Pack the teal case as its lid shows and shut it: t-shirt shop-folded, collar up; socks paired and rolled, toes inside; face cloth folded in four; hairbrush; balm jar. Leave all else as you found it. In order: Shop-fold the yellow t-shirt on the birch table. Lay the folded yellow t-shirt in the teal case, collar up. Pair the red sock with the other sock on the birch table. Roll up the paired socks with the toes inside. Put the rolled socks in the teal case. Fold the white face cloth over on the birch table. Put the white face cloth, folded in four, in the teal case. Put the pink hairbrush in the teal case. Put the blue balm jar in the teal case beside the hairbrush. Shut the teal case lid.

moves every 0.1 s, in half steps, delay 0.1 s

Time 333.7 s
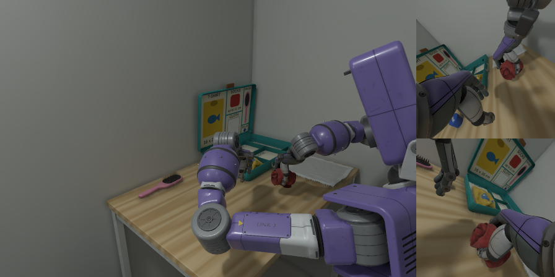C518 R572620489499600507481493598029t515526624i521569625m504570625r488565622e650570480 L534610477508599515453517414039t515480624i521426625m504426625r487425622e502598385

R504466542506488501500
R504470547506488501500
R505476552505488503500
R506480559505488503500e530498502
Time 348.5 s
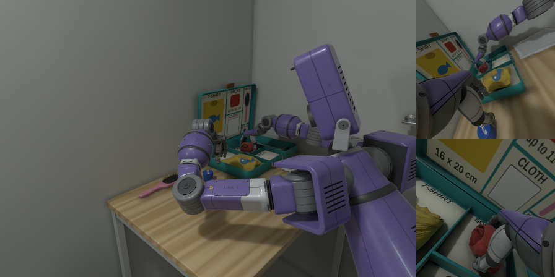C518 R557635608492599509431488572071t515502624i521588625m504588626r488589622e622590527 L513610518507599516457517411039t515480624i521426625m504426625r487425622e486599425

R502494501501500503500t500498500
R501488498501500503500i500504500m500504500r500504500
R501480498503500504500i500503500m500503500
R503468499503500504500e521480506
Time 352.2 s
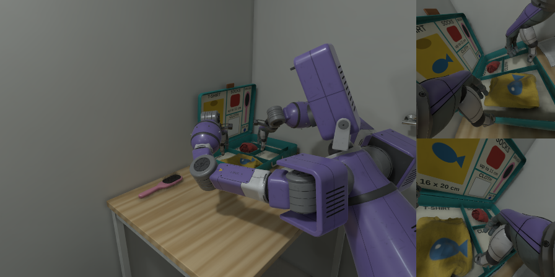C518 R565611556491599512505489599054t516513625i521582626m504583625r488581622e645570529 L519611546511599507473510404045t515483624i521423625m504423625r487422622e498594451

R501508445496520500500t500504500i500497500m500498500r500497500 L505508525498496499500t500501500i500499500m500499500
R502508447496518500500t499501500i500498500 L504508524498496499500
R502510452497516501500e476488495 L505510521498496499500
R501508471497512501500t500506499i500496499m500497499 L503506513
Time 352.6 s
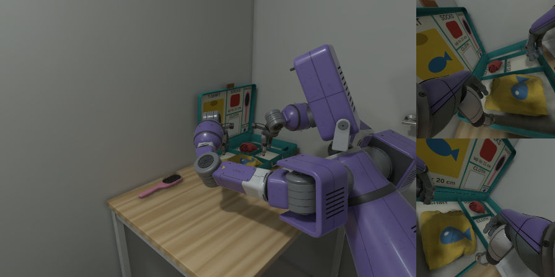C518 R566614543492599511520491597051t515515625i521580626m504581625r488579622e638568528 L520614552512599506477508403047t515484624i521422625m504422625r487422622e502594457

Rt500501500i500498500m500498500
R500500500t500503500i500498500 L500500500
Rt500498500i500501500m500498500
hold
R500500500m500499500
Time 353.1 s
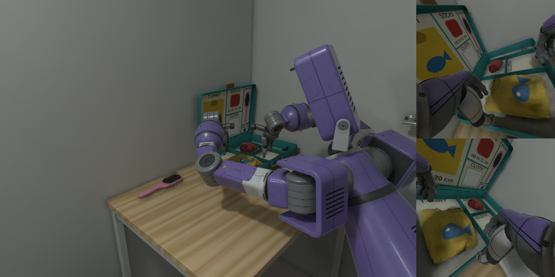C518 R566614541492599511523491597047t515516624i521578625m504578625r488579622e638567528 L521614552512599506477508403047t515484624i521422625m504422625r487422622e502594457

hold
L501500498
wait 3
B499500497
B497501488
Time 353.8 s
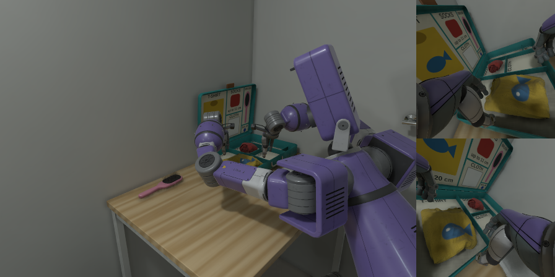C518 R566614541492599511523491597047t515516624i521578625m504578625r488579622e638567528 L521614552512599506477508403047t515484624i521422625m504422625r487422622e502594457

B493503474
B490504460
B487505449
B484507440
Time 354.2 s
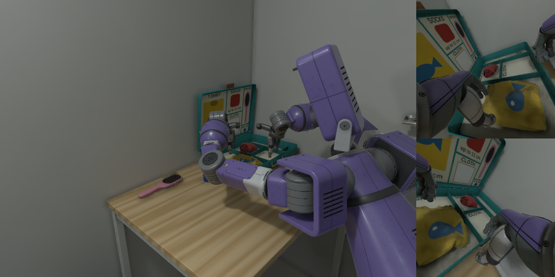C518 R576614542493599511529491595047t515516624i521578625m504578625r488579622e646567523 L531614556513599505470508405047t515484624i521422625m504422625r487422622e506594462

L500500500 B482508432
B482508427
Ri500499500 B481508425
B481508427
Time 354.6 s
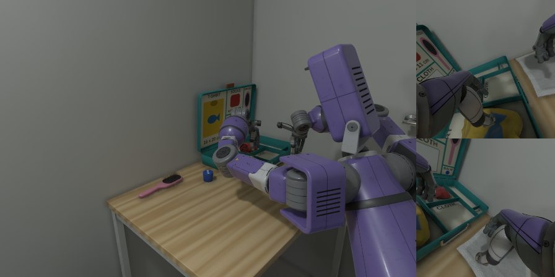C518 R608614538495599513550491586047t515516624i521578625m504578625r488579622e675567501 L568614562513599502450508414047t515484624i521422625m504422625r487422622e524594478

B482508430
B484507436
B486506444
B489505455
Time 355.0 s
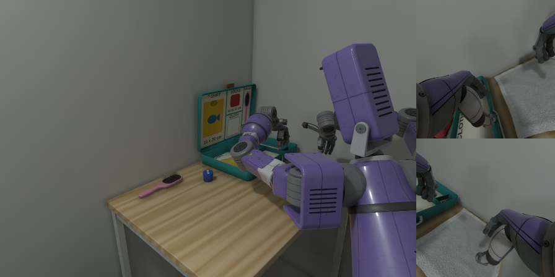C518 R635614529498599513567491574047t515516624i521577625m504578625r488579622e693567480 L600614560513599499433508426047t515484624i521422625m504422625r487422622e540594486

B492504466
B495502480
hold
hold
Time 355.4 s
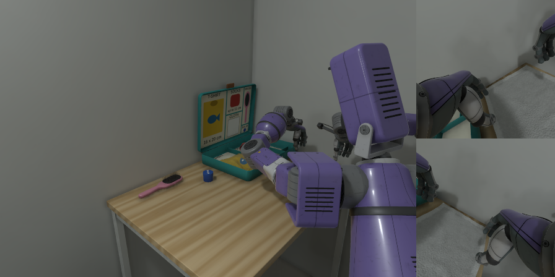C518 R646614523499599513573491568047t515516624i521577625m504578625r488579622e698567472 L614614557513599498427508432047t515484624i521422625m504422625r487422622e546594489

hold
hold
hold
R504510504m500499500r500499500 L504510504i500501500m500501500
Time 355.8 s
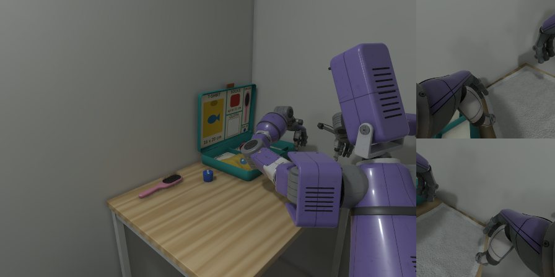C518 R646614523499599513573491568047t515516624i521577625m504578625r488579622e698567472 L614614557513599498427508432047t515484624i521422625m504422625r487422622e546594489

R507520508m499500500 L507520508i499500500r500501500
R510526512t500505500i500498500m500499500 L511526510t500495500i500503500m500502500
R510528512t500502500m500498500r500498499 L513526509502500501500t500498501i500502500r500502500
R510532512498500499500t500503500m500499500 L512532508t500497500i500502500
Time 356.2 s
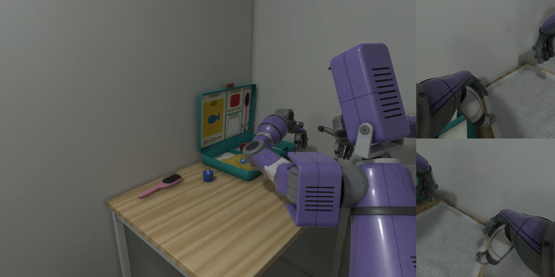C518 R647618525499599513573492568044t515518624i521576625m504577625r488578622e698569472 L616618559513599498427508432043t515482624i521424625m504424625r487423622e547595489

R508534511t500507499i500496500m500497500r500498500 L509536509t500493499i500504499m500503499r500502500
R507536508t500501500i500499500m500499500 L509536509t500499500i500501500m500501500
R506538505t500505500i500497500m500498500r500499500 L508536506501500503500
R504538504t500497500i500501500e501516503 L506538505m500500501
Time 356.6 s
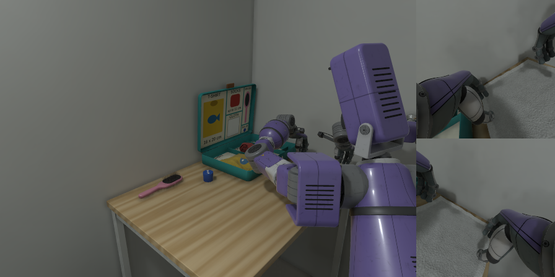C518 R649627527500599512573492568037t515522624i521573625m504575625r488575622e699574473 L618627561512599499427508432038t515479624i521426625m504425625r487425622e550600489

R503538504t500497500e499510502 L503538504m500501500
R501534503i500501500e498514504 L501534503
R500530500500500500500e498518504 L502530501
R502530501e498518504 L500532500
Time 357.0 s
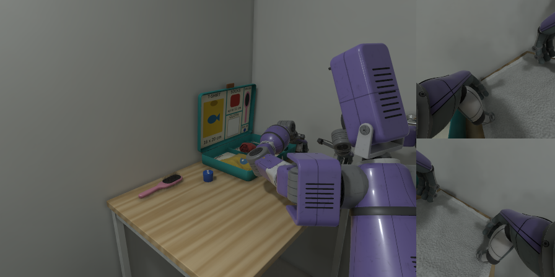C518 R649634528500599512573492568039t515520624i521574625m504574625r488575621e699576473 L618633561512599499427508432039t515480624i521426625m504426625r487425622e551602489

R502522501e499512502 L500522500
R500516500e499510502 L498518499
Rt500500501e500500500
R500510500498500499500 Lt501502500
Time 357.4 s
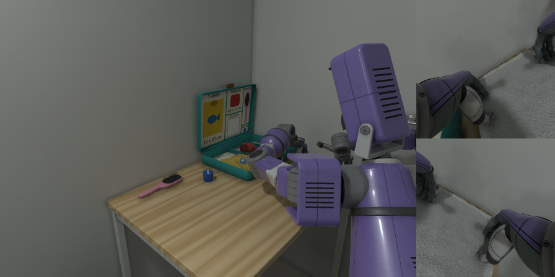C518 R650636528499599512573492568039t515520624i521574625m504574625r488575621e699579474 L618636561512599499427508432038t515479624i521426625m504426625r487425622e551604488

Rt500499501
Lt501503501
R501510503497500501500 L502508501499500502500
R503508504495500502500t499497500 L502508501497500505500
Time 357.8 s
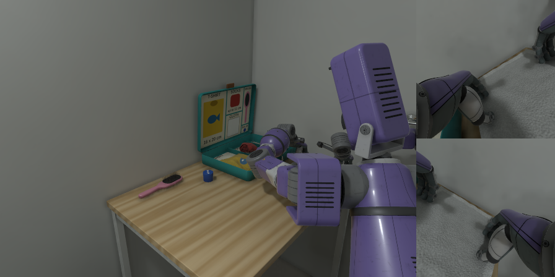C518 R649636528499599512573493568038t515521624i521574625m504574625r488575621e699578474 L618636561511599499427508432038t515479624i521426625m504426625r487425622e551604488

R504508502493500501500 L502508501497500505500
R502506501495500502500 L502506501497500505500t501504500
Rt499498501m500501500
R500504500498500499500
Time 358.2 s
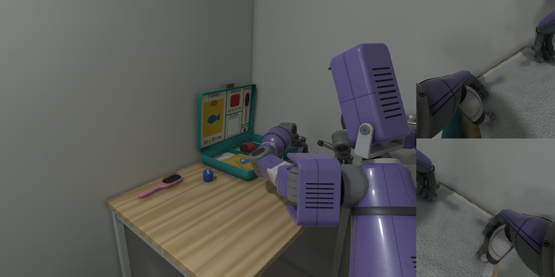C518 R650636528497600508573497568039t515520624i521574625m504573625r488575621e700578473 L619637561507600497427503432039t515480624i521426625m504426625r487425622e553603489

Lm500499500
Rt499497500
Rt500501500i500498500m500498501r500498500 Lt500500501i500503500m500502500r500503500
Rt500504499m500500501r500494500 Lt500497500i500502500m500501500r500506500
Rt501510498i500496499m500498499 Lt501491499i500505499m500502500r500506500
